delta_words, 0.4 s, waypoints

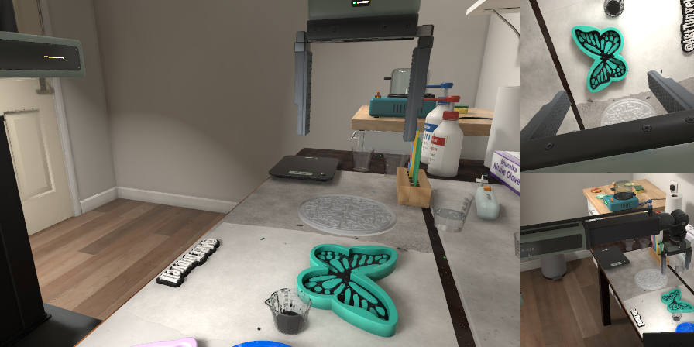R 111 58 394, 0 100 0, -94 0 35, 110. Camera 258, 0 28 96, 100 0 0

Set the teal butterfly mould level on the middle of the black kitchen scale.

R left 5 near 10 tipaway 0
